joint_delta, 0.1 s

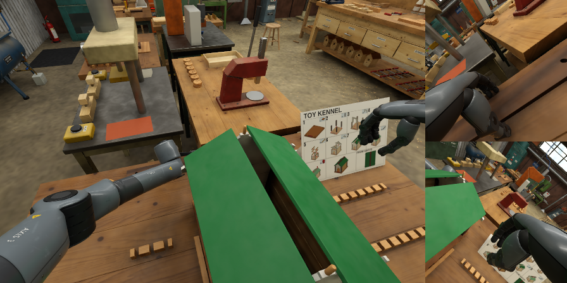R joints 79 123 -76 130 112 -46 -3, 474 -375 382, 0 1 -100, 90 43 0, 22, tips 16 27 124, 25 66 124, 6 66 125, -14 66 121. L joints 52 25 -72 49 27 -44 78, 729 159 17, 2 -5 -100, -96 -27 -1, 71, tips 17 -3 124, 28 -91 125, 6 -91 124, -17 -91 121. Torso joints 768. Base. Head 0 43. Camera 132 0 708, 73 0 -68, 0 -100 0

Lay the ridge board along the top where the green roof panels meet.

R500498500499500500500499t500500500i500500500m500500500r500500500 L499498499496504503497498t500497500i500502500m500502500r500502500 B500500500
